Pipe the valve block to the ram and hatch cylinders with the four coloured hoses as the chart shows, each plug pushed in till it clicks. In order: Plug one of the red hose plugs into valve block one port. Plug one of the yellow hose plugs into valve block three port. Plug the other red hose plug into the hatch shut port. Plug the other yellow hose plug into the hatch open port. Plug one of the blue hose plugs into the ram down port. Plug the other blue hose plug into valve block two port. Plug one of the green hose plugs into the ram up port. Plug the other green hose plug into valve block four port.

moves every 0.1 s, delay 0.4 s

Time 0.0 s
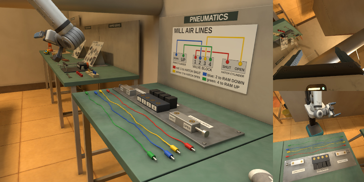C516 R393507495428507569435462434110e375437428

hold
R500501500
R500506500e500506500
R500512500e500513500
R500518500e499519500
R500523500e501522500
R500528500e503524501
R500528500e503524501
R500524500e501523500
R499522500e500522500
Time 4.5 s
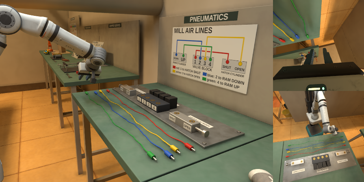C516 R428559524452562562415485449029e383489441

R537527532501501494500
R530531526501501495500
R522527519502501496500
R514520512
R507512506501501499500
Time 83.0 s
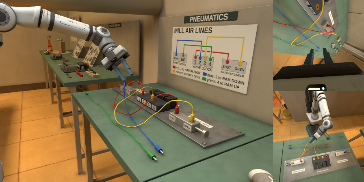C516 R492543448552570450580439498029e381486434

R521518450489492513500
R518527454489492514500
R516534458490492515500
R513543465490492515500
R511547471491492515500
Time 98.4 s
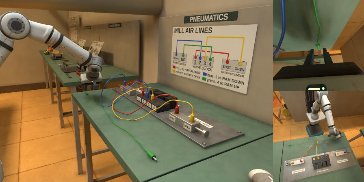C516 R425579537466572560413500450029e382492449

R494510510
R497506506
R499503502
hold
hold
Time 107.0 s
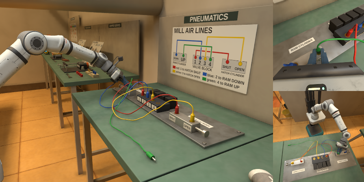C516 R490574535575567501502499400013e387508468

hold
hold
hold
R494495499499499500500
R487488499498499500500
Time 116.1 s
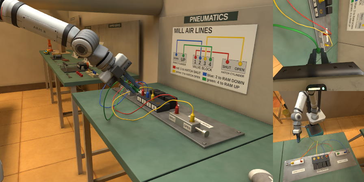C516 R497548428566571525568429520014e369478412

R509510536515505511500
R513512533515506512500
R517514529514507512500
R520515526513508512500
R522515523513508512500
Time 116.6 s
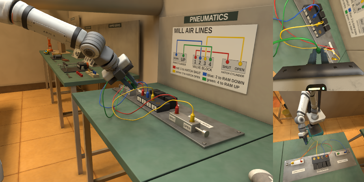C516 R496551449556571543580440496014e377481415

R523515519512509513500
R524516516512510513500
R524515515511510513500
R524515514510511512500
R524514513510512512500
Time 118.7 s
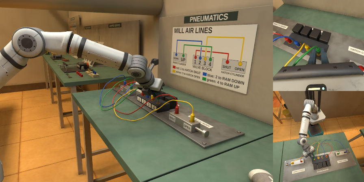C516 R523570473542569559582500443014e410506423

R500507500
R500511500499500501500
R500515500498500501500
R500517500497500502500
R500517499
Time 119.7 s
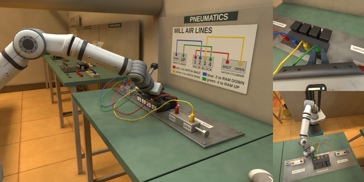C516 R523574473542569559582500443014e411507424

R500500499500500500500
hold
hold
R500500499500500500515
hold
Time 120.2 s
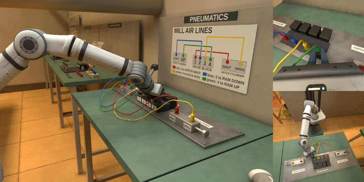C516 R523575473541569559582500443014e411507424

hold
hold
hold
hold
hold
hold
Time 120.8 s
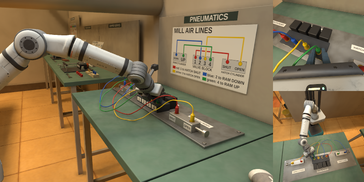C516 R523575473541569559582500443028e411507424

R497495496
R493489491
R487479483
R482471476
R478467471
R476466470500500500540
R474468470500500501540
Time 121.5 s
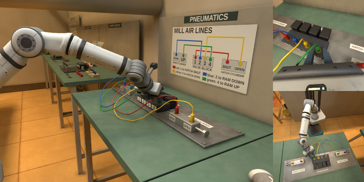C516 R520571470541569559582500443029e408503422

R473469471500500501540
R475472473500499500536
R478475477
R484483484
R490489490499500501500
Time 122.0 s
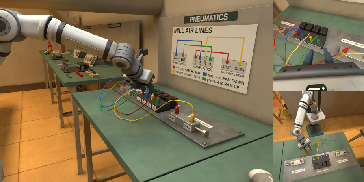C516 R508554455541569560582501442043e394491414

R496496496
R499498499
hold
hold
hold
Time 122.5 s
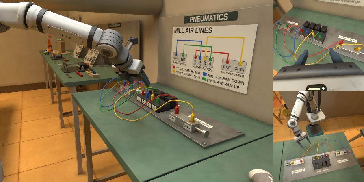C516 R501546447541569559582500443070e386486411

hold
hold
hold
hold
hold
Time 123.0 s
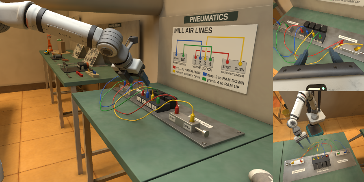C516 R501546447541569559582500443070e386486411

hold
hold
hold
hold
hold
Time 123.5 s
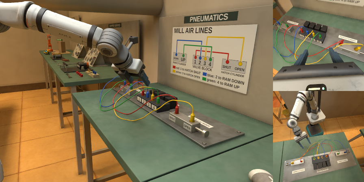C516 R501546447541569559582500443070e386486411

done
